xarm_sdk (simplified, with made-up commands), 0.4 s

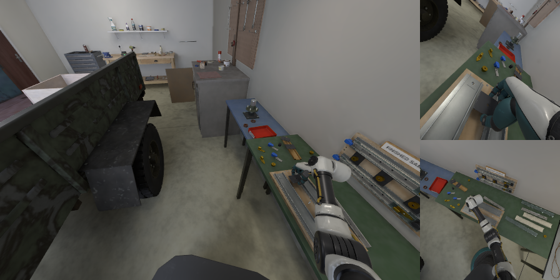R 610 -351 53, 0 0 -100, 94 33 0, 26, tips 14 18 125, 15 75 125, 6 45 63, -10 43 56, -22 42 50. Base. Camera 76 13 698, 75 16 -64, 20 -98 0
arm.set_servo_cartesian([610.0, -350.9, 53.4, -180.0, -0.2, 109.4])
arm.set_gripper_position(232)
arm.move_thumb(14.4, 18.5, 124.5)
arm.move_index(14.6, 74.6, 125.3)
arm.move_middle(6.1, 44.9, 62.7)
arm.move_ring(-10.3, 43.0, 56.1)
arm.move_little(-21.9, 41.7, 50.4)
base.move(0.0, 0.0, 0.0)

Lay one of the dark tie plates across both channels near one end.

arm.set_servo_cartesian([610.1, -351.2, 48.5, -180.0, -0.1, 109.4])
arm.set_gripper_position(100)
arm.move_thumb(15.7, 33.8, 122.1)
arm.move_index(17.1, 59.4, 122.5)
arm.move_middle(6.1, 44.9, 62.6)
arm.move_ring(-10.5, 43.3, 56.0)
arm.move_little(-21.2, 40.9, 51.1)
base.move(0.1, -0.1, 0.0)
